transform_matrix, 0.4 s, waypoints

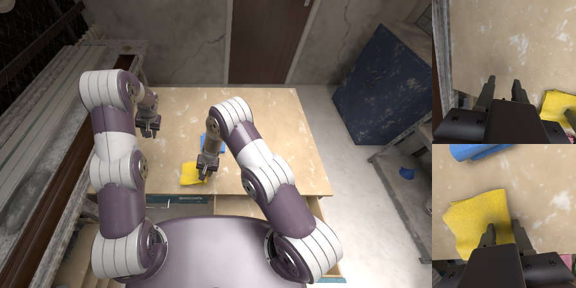R 411 52 841, 1 16 -99, -9 -98 -16, 36. L 530 301 990, 6 26 -96, 1 -97 -26, 35. Base. Head 0 55. Camera 15 1 1650, 57 0 -82, 0 -100 0
right matrix: 0.996 -0.090 0.011 0.411 -0.091 -0.983 0.162 0.052 -0.004 -0.162 -0.987 0.841; gripper: 0.036
left matrix: 0.998 0.007 0.060 0.530 -0.009 -0.965 0.262 0.301 0.060 -0.262 -0.963 0.990; gripper: 0.035
base: 0.000 0.000 0.000
head: -0.001 0.961

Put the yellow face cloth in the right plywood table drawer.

right matrix: 0.996 -0.091 0.011 0.411 -0.091 -0.971 0.221 0.058 -0.010 -0.221 -0.975 0.839; gripper: 0.022
left matrix: 0.998 0.008 0.061 0.530 -0.009 -0.965 0.263 0.302 0.061 -0.263 -0.963 0.990
head: -0.003 0.961
